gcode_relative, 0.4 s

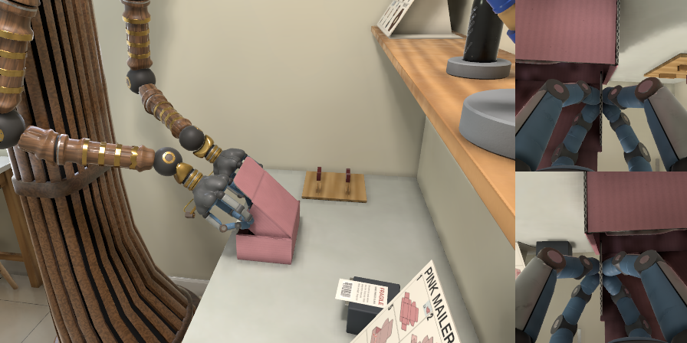R 507 -126 889, 81 -1 -59, 44 67 60, 8, tips 0 -14 173, 13 1 173, 1 13 172, -13 -1 173. L 506 83 887, 81 1 -59, -44 67 -60, 4, tips 0 12 173, 11 -1 172, 1 -11 172, -11 1 172. Base. Camera 735 -1123 1490, -18 90 -40, 98 19 -2

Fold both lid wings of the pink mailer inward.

T1 G91 G1 X-0.4 Y-0.3 Z0.3 A0.0 B0.0 C0.0 S10.8
T1 M100 (thumb) 0.0 -2.9 0.5
T1 M100 (index) 2.1 0.2 0.5
T1 M100 (middle) 0.3 2.1 0.3
T1 M100 (ring) -2.4 0.0 -0.2
T2 G91 G1 X0.2 Y0.1 Z-0.4 A0.0 B0.0 C0.0 S0.0
